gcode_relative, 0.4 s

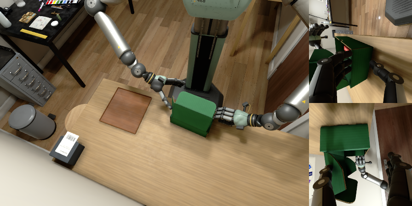R 435 -95 949, 13 87 -48, -99 15 0, 126, tips 0 -79 143, 23 74 147, 0 74 147, -23 74 147. L 480 147 882, -12 -82 -55, 8 55 -83, 42, tips 0 31 145, 23 -28 146, 0 -29 146, -23 -29 147. Base. Camera 914 12 1774, -43 -22 -88, -29 95 -9

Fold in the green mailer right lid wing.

T1 G91 G1 X8.5 Y36.7 Z-0.6 A0.0 B-0.1 C-0.2 S126.1
T1 M100 (thumb) 0.0 2.4 1.7
T2 G91 G1 X0.0 Y0.0 Z0.0 A0.0 B0.0 C0.0 S27.9
